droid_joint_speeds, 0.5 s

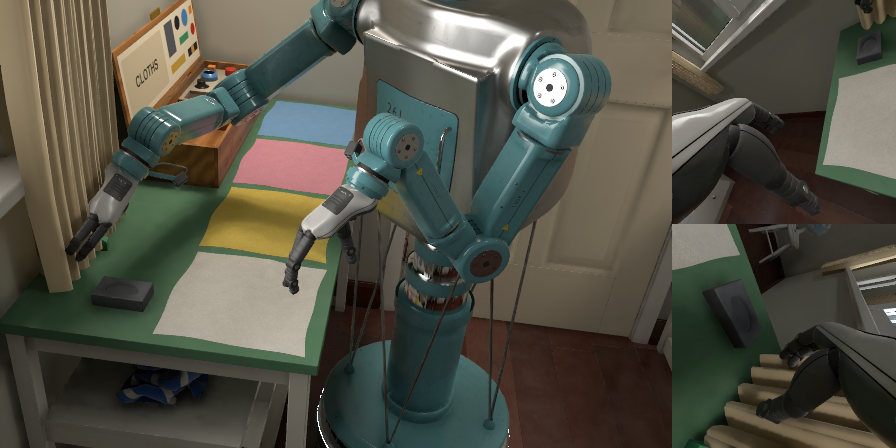R joints 45 32 -37 88 26 -55 -21, 645 -262 800, 38 -39 -84, 72 70 0, 66, tips 15 6 125, 21 87 125, 4 87 125. L joints 19 -8 -22 135 -18 -110 10, 431 116 879, 0 0 -100, -100 0 0, 96, tips 15 12 123, 21 -106 124, 4 -106 125. Torso joints 250. Base. Camera 1007 787 1493, -57 -64 -52, -77 63 7

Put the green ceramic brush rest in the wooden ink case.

[0.05, -0.06, -0.02, -0.08, -0.02, 0.01, -0.01, 0.31, 0.000, 0.000, 0.000, 0.000, 0.000, 0.000, 0.000, 0.000, 0.000, 0.00, 0.00, 0.00, 0.00, 0.00, 0.00, 0.00, 0.00, 0.000, 0.000, 0.000, 0.000, 0.000, 0.000, 0.000, 0.000, 0.000, 0.000, 0.000, 0.000, 0.000]
